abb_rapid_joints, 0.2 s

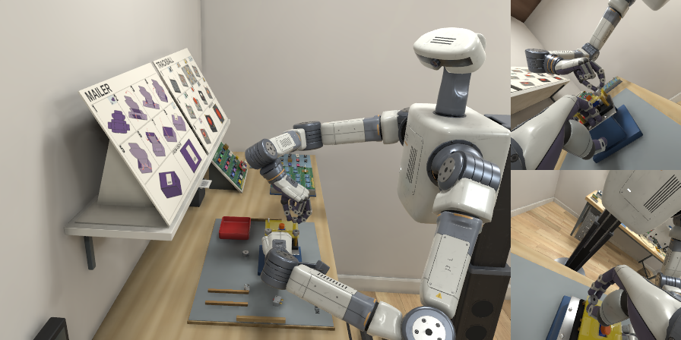R joints 76 18 -80 86 113 -103 -99, 429 -23 994, 0 -1 -100, -99 15 0, 14, tips 15 32 125, 24 60 126, 7 61 125, -9 42 56, -22 42 51. L joints 19 37 -24 99 109 -68 -71, 463 105 935, 3 -59 -81, -2 81 -59, 29, tips 15 -25 125, 24 -68 126, 6 -69 125, -10 -40 66, -21 -39 60. Torso joints 740. Base. Camera 472 1118 1579, 6 -93 -36, -100 -8 2
T_ROB_R: MoveAbsJ [76.3,17.5,-79.9,85.8,113.2,-102.9,-98.6], vmax, fine, tool0;
T_ROB_R: g_MoveTo 13.8;
T_ROB_R: Set_thumb [14.6,31.7,124.5];
T_ROB_R: Set_index [24.5,59.6,126.1];
T_ROB_R: Set_middle [6.6,61.3,124.9];
T_ROB_R: Set_ring [-9.4,41.7,56.3];
T_ROB_R: Set_little [-21.8,41.6,51.0];
T_ROB_L: MoveAbsJ [18.9,37.4,-23.8,99.0,108.8,-67.8,-71.5], vmax, fine, tool0;
T_ROB_L: g_MoveTo 28.8;
T_ROB_L: Set_thumb [15.1,-24.9,124.8];
T_ROB_L: Set_index [24.0,-68.4,125.6];
T_ROB_L: Set_middle [6.1,-68.9,125.4];
T_ROB_L: Set_ring [-9.9,-40.1,66.2];
T_ROB_L: Set_little [-21.3,-39.0,59.8];
Set_torso [739.9];
Set_base [0.0,0.0,0.0];

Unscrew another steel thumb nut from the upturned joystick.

T_ROB_R: MoveAbsJ [74.4,23.0,-77.3,90.4,112.7,-93.3,-83.3], vmax, fine, tool0;
T_ROB_R: g_MoveTo 22.1;
T_ROB_R: Set_thumb [14.6,26.7,124.5];
T_ROB_R: Set_index [24.5,64.6,126.1];
T_ROB_R: Set_middle [6.6,66.3,124.9];
T_ROB_R: Set_ring [-9.2,41.7,56.2];
T_ROB_R: Set_little [-21.4,41.5,51.4];
T_ROB_L: MoveAbsJ [19.1,37.3,-24.8,98.2,107.4,-67.9,-71.2], vmax, fine, tool0;
T_ROB_L: g_MoveTo 13.9;
T_ROB_L: Set_thumb [15.3,-24.9,124.8];
T_ROB_L: Set_middle [6.0,-55.5,122.6];
T_ROB_L: Set_ring [-9.9,-40.2,66.9];
T_ROB_L: Set_little [-20.6,-39.0,59.4];
Set_base [0.0,0.2,0.0];
